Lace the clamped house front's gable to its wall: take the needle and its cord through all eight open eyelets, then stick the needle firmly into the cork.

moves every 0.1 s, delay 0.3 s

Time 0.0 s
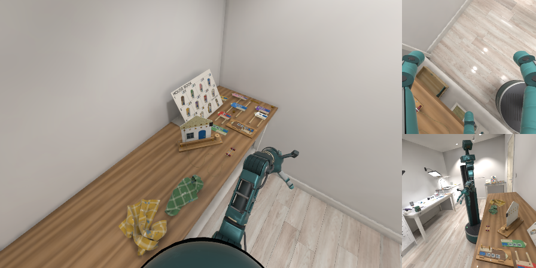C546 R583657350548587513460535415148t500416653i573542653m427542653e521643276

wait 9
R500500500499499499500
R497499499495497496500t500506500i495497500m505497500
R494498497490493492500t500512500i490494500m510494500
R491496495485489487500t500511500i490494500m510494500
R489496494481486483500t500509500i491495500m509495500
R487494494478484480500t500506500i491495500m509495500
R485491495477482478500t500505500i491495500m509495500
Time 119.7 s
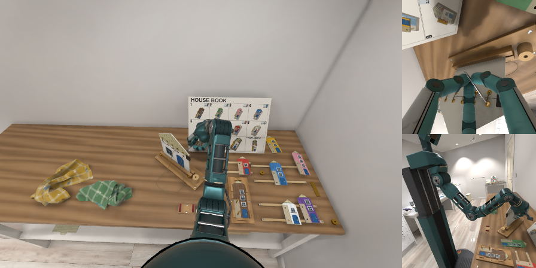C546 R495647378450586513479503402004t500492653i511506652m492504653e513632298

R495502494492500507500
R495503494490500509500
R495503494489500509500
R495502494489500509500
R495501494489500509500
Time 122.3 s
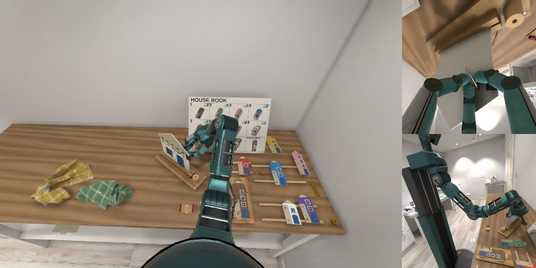C546 R492644372431572490482470406014t500485652i516509652m489507652e517627303

R502479495514506477500
R499481492514506477500
R497483490514506478500
R494486488514506478500
R491488487514506477500
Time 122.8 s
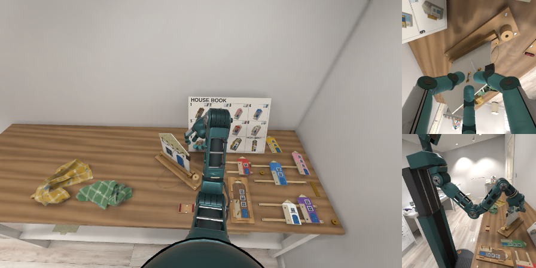C546 R496633371462591515467502406017t500483652i515509652m486508652e510630301

R488491486514505477500
R486494484514505477500
R485498484513505476500
R484500485513504476500
R483503486513504476500
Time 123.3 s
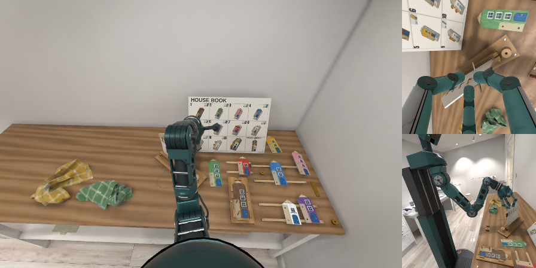C546 R493627364503590543466541415017t500483652i515509652m486508652e494637290

R483507487513503476500
R482512489513502475500
R482515491513501476500
R482518494512499476500
R484519497511498477500
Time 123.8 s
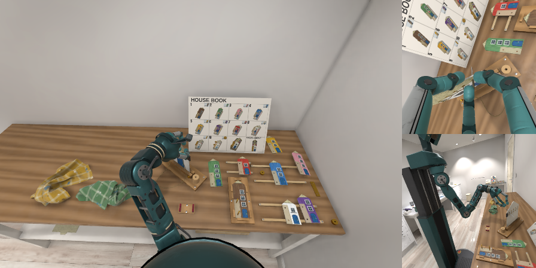C546 R484629357543567561487571431017t500483652i515509652m486508652e488645269

R488518499508498481500
R492514501506498487500
R496508501503498493500
hold
R500500500500500500500
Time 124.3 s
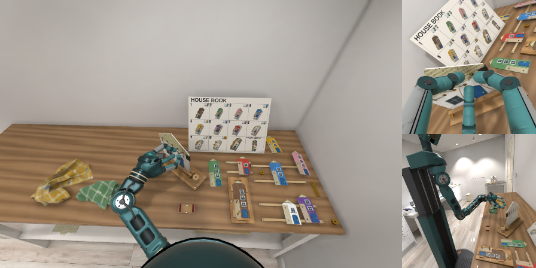C546 R477637356560535572518582445017t500483652i515509652m486508652e492647260

hold
hold
R503502504500501500500
R507505508499502501500
R508507510499503501500
R508508509
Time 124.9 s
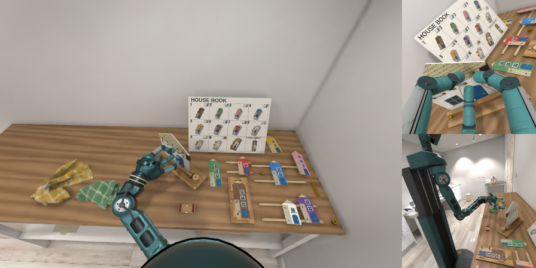C546 R477638356561533572520582446017t500483652i515509652m486508652e492647260

R507507508
R506506506
R503503504
hold
R500500500
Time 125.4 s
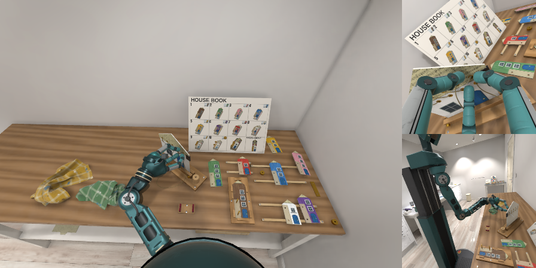C546 R481641361562534570518581445017t500483652i515509652m486508652e492647262

hold
Rt500505501i496497500m504497500
hold
Rt500506500i496497500m504497500
Rt500505499i495497500m506497499
Ri495497499m505497499
Ri495497499
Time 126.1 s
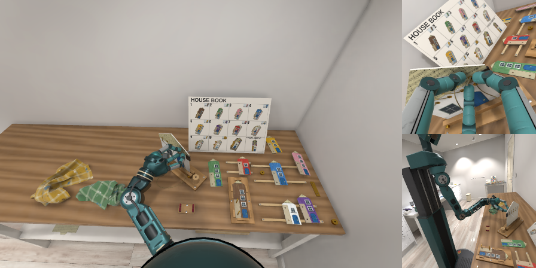C546 R481642361562534571518581445011t500487653i513507652m488507653e492647262

Rm504498499
Rt500503500i495497498m506497497
Rt500504500i493496497m508496496
Rt500505499i491495495m509495495
Rt500505498i491495494m509495494
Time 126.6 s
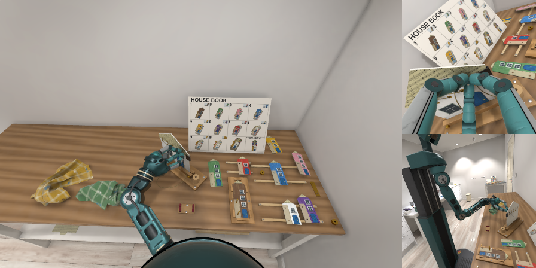C546 R481642361562534571518581445002t500490653i508505653m492504652e492647262

Rt500506496
hold
R499500499
R494501494
R488501488
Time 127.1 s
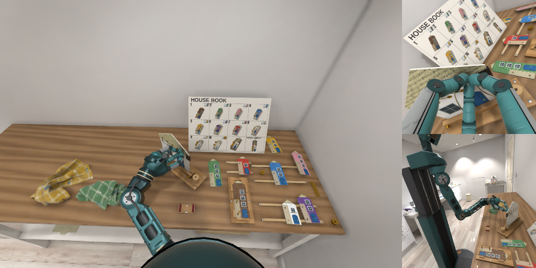C546 R481642361562534571518581445000t500491653i507504652m493504652e492647262

R481495480499500501500
R476487473
R469478467500499501500
R464471464500498501500
R461465463501497501500
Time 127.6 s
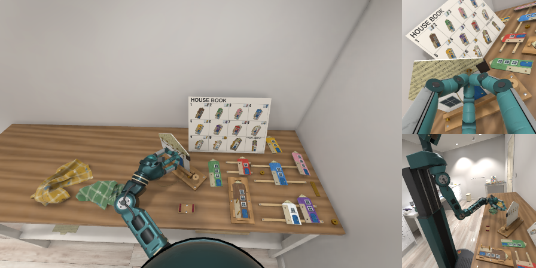C546 R475640355562535570517581444000t500492653i507504652m494504651e490647260

R460462464502497501500
R460461464502496502500
R459460464502496502500
R459460464503496501500
R459460464503496501500
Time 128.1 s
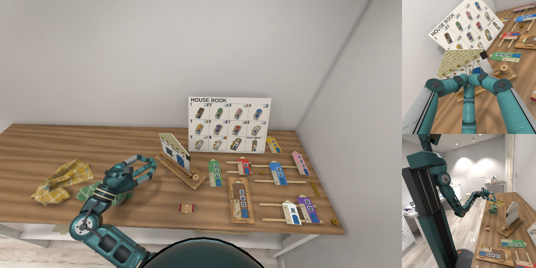C546 R455623335557535574519583447000t500491653i507504652m494504651e478645258

R459461464503496501500
R459461464503495501500
R460461464502495501500
R460461464502496501500
R460461464503496502500
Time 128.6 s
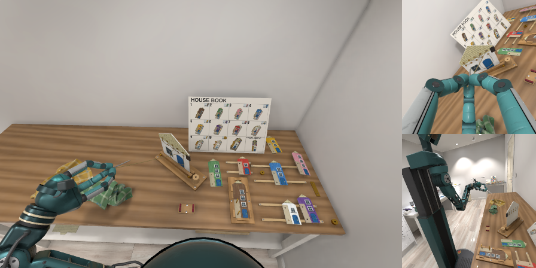C546 R433602316550532580521586453000t500491653i507504652m494504651e459636252

R462463466503495502500
R466467470502496501500
R471472475502497501500
R478478481502497501500
R485484486
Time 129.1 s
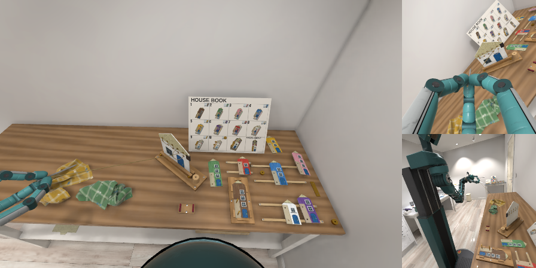C546 R411581297542530586522588459000t500491653i507504652m494504651e441620242

R492492492
R497497497500499500500
hold
hold
R506506505498501502500
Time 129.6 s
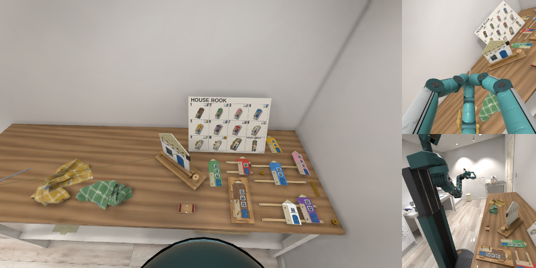C546 R402573289539528587522589461000t500491653i507504652m494504651e435613237

R513513513496502504500
R521520521493504505500
R528525526491505506500
R535530529490507507500
R540534530489508508500
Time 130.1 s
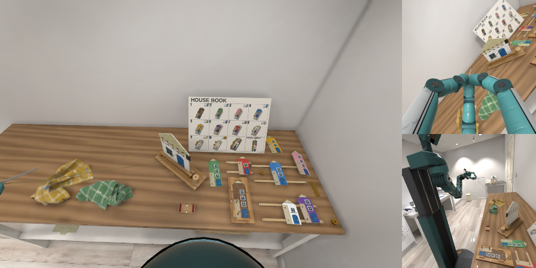C546 R406577293539533586518588457000t500491653i507504652m494504651e438616241

R544535530488508508500
R545535528488508508500
R546535526488508509500
R548534526488508509500
R549534525488508508500
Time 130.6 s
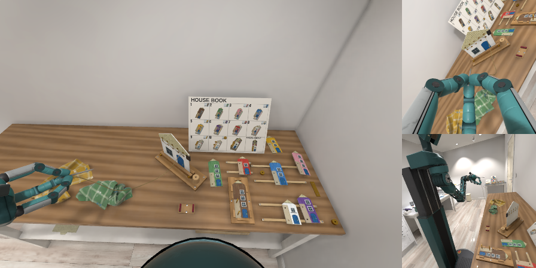C546 R427595308544555571500579438000t500491653i507504652m494504651e447626253

R548534524489508508500
R549535524489508508500
R549534525489507509500
R548533526489507509500
R548534526488507509500
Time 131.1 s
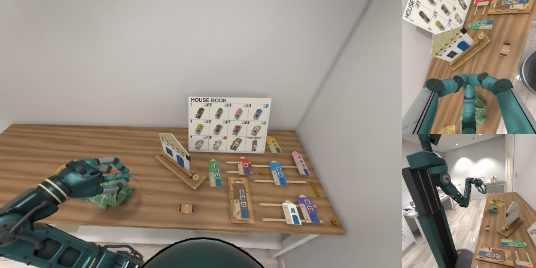C546 R452614321542576550478562424000t500491653i507504652m494504651e462636266

R547534528488506510500
R546534530489505510500
R543532531490504510500
R539531531490503509500
R532526530491502508500
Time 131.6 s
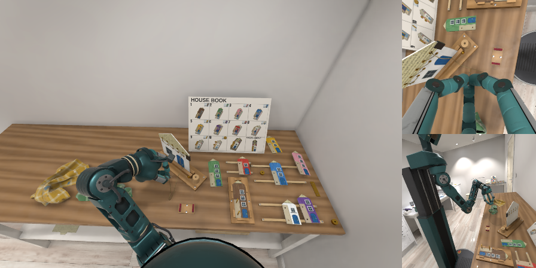C546 R478633335532591526459538417000t500491653i507504652m494504651e481640276

R524521526493501507500
R517515521495501506500
R511511515497500504500
R506505508
hold
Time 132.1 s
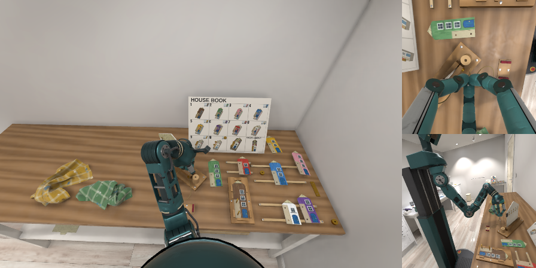C546 R495648349518598508451516414000t500491653i507504652m494504651e493639285

hold
R499500500
hold
hold
hold
